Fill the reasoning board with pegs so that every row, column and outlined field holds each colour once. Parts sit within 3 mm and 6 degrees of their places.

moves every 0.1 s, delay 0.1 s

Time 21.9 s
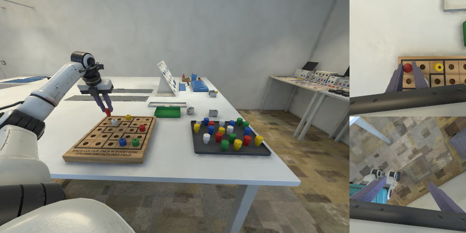C528 R604527215500600500572500430128e574482150 L408573409497594534600500510026e396545321 E545528

L500508500e500506499
L501507500
L501507500
L500508500
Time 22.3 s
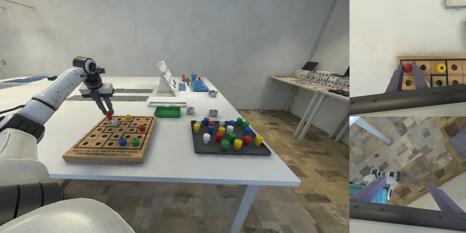C528 R604527215500600500572500430128e574482150 L408577409497594534600500510026e395547320 E545528

L499511500
L499515500
L499516500
hold
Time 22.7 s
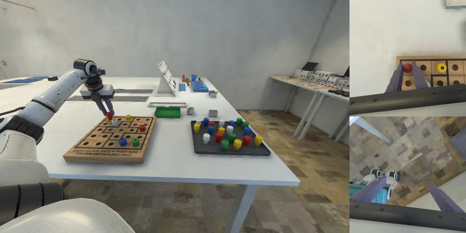C528 R604527215500600500572500430128e574482151 L408578409497593536600500510026e395548320 E545528

hold
hold
hold
hold
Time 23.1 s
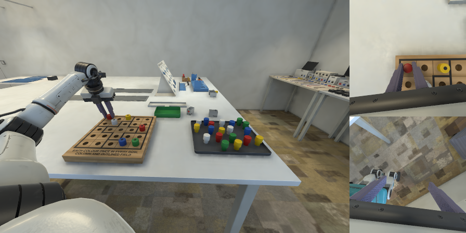C528 R604527215500600500572500430128e574482150 L408582409497594534600500510026e394549319 E545528

L500500500500500500512
hold
hold
hold
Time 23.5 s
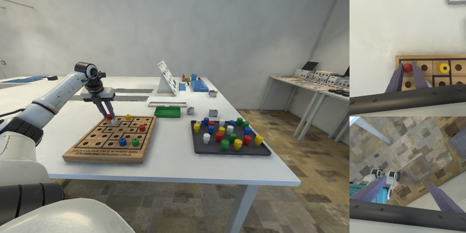C528 R604527215500600500572500430128e574482150 L408582409497594534600500510034e394549319 E545528

L500494500
L500485500
L512479498500501500500
L531480495500503500500
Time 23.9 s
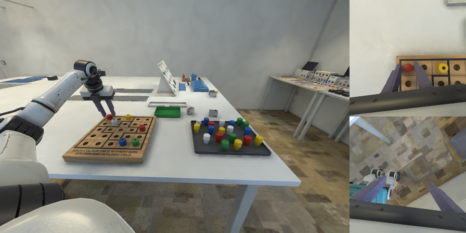C528 R604527215500600500572500430128e574482150 L408579409497594534600500510038e395548320 E545528

L549485491500505500500
L558493489500505500500
L562499488499506500500
L563500488499506500500
